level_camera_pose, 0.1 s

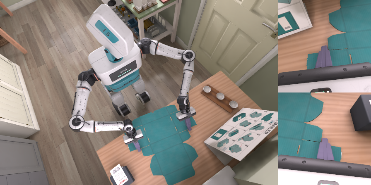R -106 1157 62, 20 84 -50, -93 0 -37, 0. L 271 1157 204, 26 77 -58, -92 0 -40, 0. Base. Camera 1954, -8 91 40, 100 9 0
R474789265520584450407500463000 L568789301526577442408500460000 B500500500

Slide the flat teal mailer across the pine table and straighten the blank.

R471790268522585452409500459000 L562790308526580446410500457000
